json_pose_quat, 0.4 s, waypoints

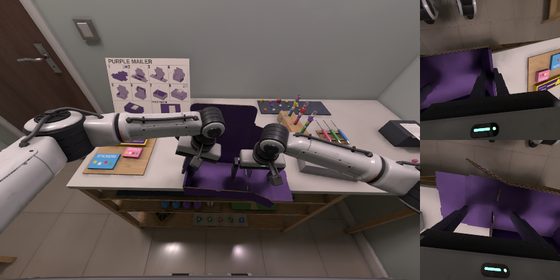R 435 -159 796, 14 -1 -99, 4 100 0, 127. L 436 81 834, 3 33 -94, 5 94 33, 22. Base. Head 0 48. Camera 146 1 1327, 67 0 -74, 0 -100 0
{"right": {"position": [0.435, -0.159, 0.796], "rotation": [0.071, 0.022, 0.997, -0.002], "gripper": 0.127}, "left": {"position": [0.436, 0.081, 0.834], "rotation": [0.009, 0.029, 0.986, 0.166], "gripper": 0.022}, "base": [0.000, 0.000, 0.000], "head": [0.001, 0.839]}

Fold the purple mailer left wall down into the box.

{"right": {"position": [0.434, -0.160, 0.778], "rotation": [0.068, 0.017, 0.998, -0.001], "gripper": 0.128}, "left": {"position": [0.437, 0.081, 0.832], "rotation": [0.007, 0.027, 0.984, 0.176], "gripper": 0.009}, "head": [-0.001, 0.838]}
